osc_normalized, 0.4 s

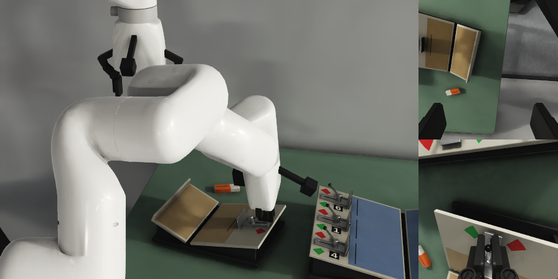R 585 -12 92, 26 16 -95, -71 -63 -31, 7. L 419 199 320, 0 -2 -100, -75 66 -2, 89. Camera -188 -979 846, 49 75 -43, 84 -55 0

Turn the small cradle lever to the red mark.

[-0.053, -0.020, -0.006, 0.110, 0.061, -0.391, 1.00, 0.000, 0.000, 0.000, 0.000, 0.000, 0.000, -1.00]
